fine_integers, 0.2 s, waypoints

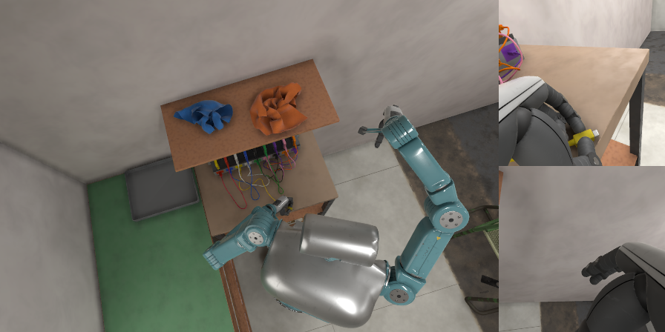R 472 -23 654, 0 0 -100, 100 0 0, 96, tips 15 -12 123, 21 106 124, 4 106 125. L 250 191 -4, 5 -50 -86, -100 0 -5, 1, tips 19 -35 105, 19 -58 108, 7 -43 65. Base. Camera -89 114 1653, 27 21 -94, 39 -92 -9
47199,-2308,65393,-22196,-22221,45,9600,1504,-1201,12308,2121,10563,12425,404,10632,12533,24978,19091,-449,19263,-19580,5779,68,1920,-3511,10489,1874,-5810,10751,671,-4349,6500,0,0,0

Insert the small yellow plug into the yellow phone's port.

47244,-2282,65385,-22196,-22220,50,9600,1500,-1198,12309,2123,10560,12426,403,10630,12534,24980,19090,-597,19272,-19589,5782,0,1893,-4243,10206,2000,-5008,10349,670,-4455,6335,14,15,-3
